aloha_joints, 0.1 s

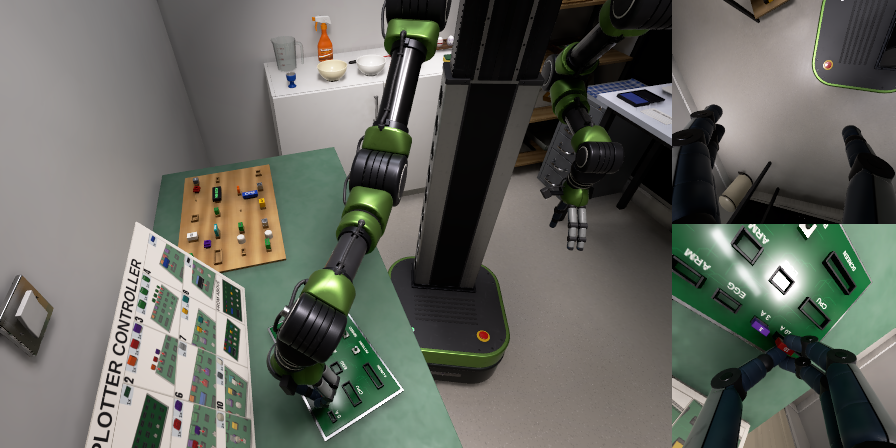R joints 12 43 51 -24 -92 -98, 695 -365 896, 3 26 -96, 10 96 27, 0, tips 0 -6 144, 12 8 146, -12 0 143. L joints 0 -52 138 0 -105 0, 164 221 833, 37 0 -93, -93 0 -37, 126, tips 0 75 145, 12 -74 147, -12 -74 147. Torso joints 645. Base. Camera 970 -267 1594, -71 -12 -69, -13 99 -4
[0.005, -0.909, 2.417, -0.002, -1.830, -0.006, 1.00, 0.000, 0.075, 0.145, 0.012, -0.074, 0.147, -0.012, -0.074, 0.147, 0.216, 0.757, 0.898, -0.427, -1.599, -1.704, 0.00, 0.000, -0.006, 0.144, 0.012, 0.008, 0.146, -0.012, 0.000, 0.143, 0.645, 0.000, 0.000, 0.000]

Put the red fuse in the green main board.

[0.003, -0.909, 2.417, -0.002, -1.830, -0.005, 1.00, 0.000, 0.075, 0.145, 0.012, -0.074, 0.147, -0.012, -0.074, 0.147, 0.207, 0.776, 0.856, -0.448, -1.602, -1.683, 0.00, 0.000, 0.011, 0.136, 0.012, -0.017, 0.132, -0.012, -0.010, 0.137, 0.645, 0.000, 0.000, 0.000]
